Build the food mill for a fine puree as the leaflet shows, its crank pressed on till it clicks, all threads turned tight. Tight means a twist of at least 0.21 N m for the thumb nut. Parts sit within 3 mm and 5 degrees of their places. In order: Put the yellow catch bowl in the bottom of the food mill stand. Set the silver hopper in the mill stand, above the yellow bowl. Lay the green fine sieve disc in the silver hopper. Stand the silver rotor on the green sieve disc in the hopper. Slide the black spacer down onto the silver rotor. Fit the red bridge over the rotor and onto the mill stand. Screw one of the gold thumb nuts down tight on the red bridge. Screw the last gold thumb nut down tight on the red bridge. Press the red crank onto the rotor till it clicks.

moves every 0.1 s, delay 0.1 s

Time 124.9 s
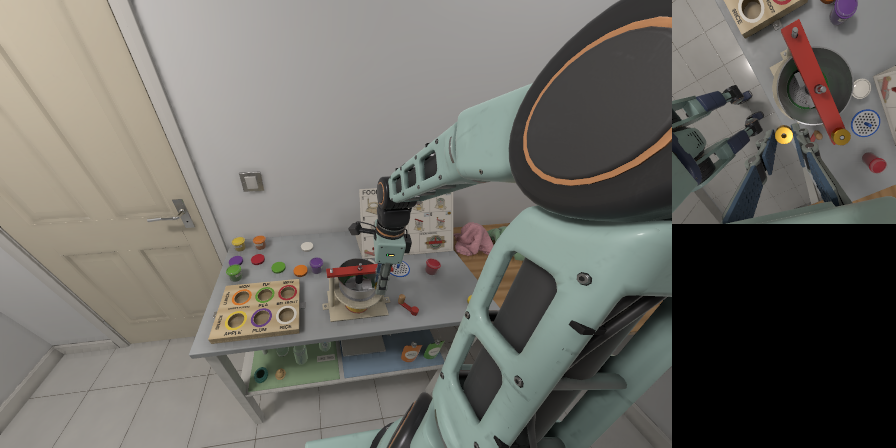C536 R529627349501600500502500600028e537509275

R469490509499462501500
R468491512500462501500
R468493513500462501500
R467493513500461500500e513507523
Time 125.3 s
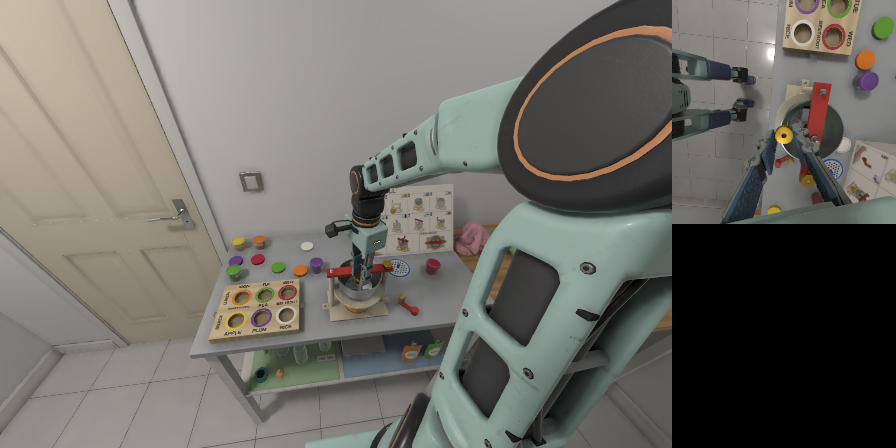C536 R515623353500600500447500585028e538510279

R468494514500462500500
R469494515500463501500
R472496512500466501500
R479499509501472501500
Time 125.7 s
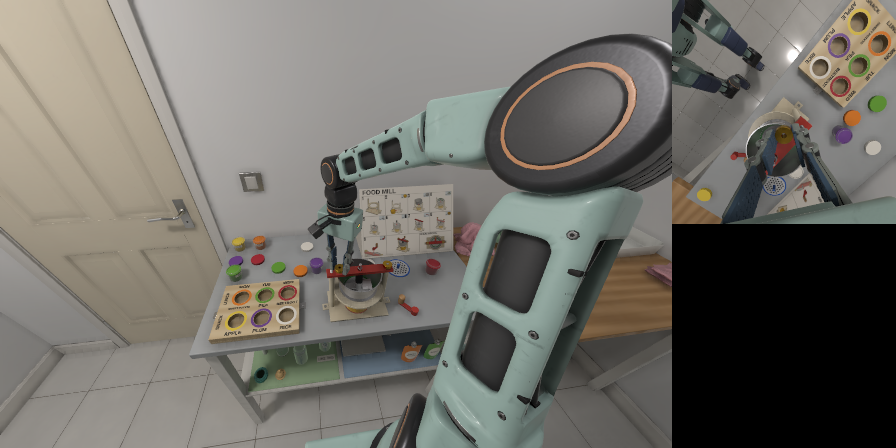C536 R501621359500600499409500542028e543515290

R487505506501483501500
R493510503500494500500
R497507501
hold
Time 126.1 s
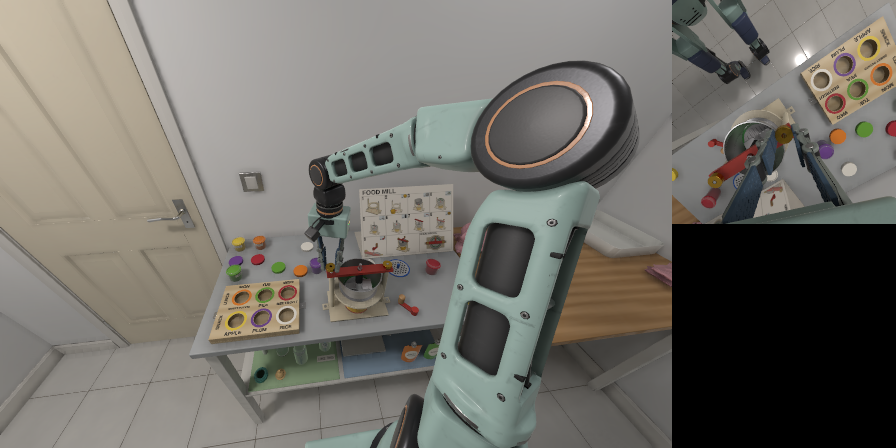C536 R496623362500600499402500521028e544518297

hold
hold
hold
R502501505
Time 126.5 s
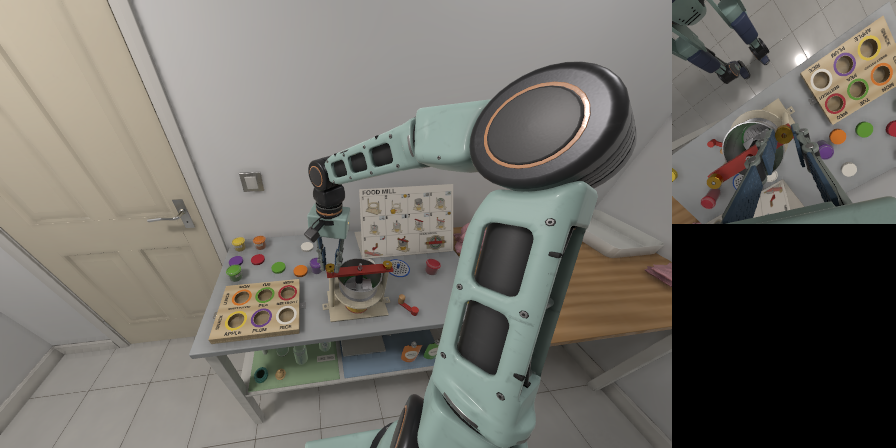C536 R496623362500600500402500522028e544518297

R503502510
R502504510
R501505506
R500503502501500500500
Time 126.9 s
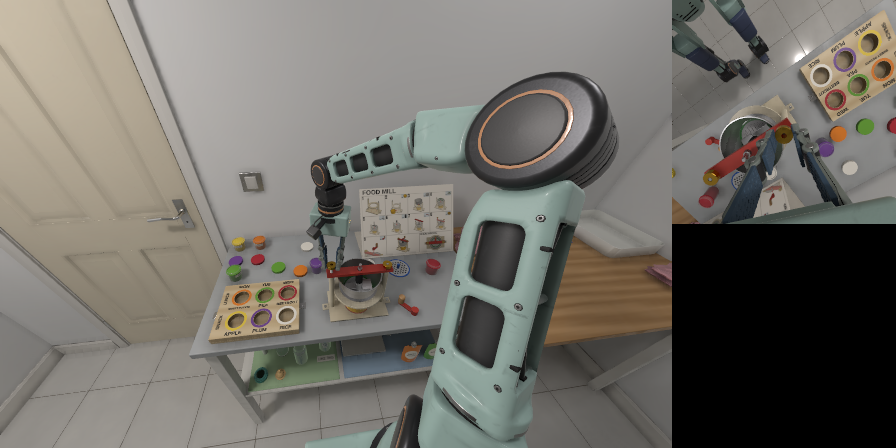C536 R497625365500600499402500522028e545520300

hold
hold
R501500500
R501502500
